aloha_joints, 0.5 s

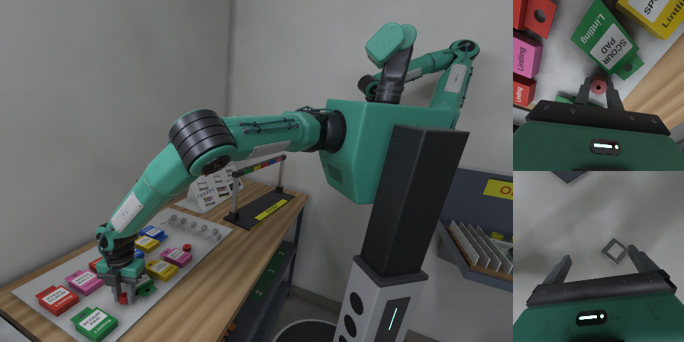R joints 155 34 -121 138 -69 114 -94, 361 -284 552, 25 -78 -57, 25 63 -74, 110. L joints 86 127 -135 84 100 -42 110, -11 781 28, 0 0 -100, -36 -93 0, 29. Torso joints 797. Base. Camera -608 605 608, 91 -27 -31, -25 -96 9
[1.496, 2.219, -2.360, 1.465, 1.753, -0.739, 1.919, 0.27, 2.704, 0.586, -2.110, 2.406, -1.212, 1.988, -1.636, 1.00, 0.797, 0.000, 0.000, 0.000]

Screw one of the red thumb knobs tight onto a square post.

[1.345, 2.271, -2.160, 1.666, 1.674, -0.802, 1.858, 0.00, 2.701, 0.585, -2.111, 2.407, -1.214, 1.986, -1.634, 1.00, 0.798, 0.000, 0.000, 0.001]
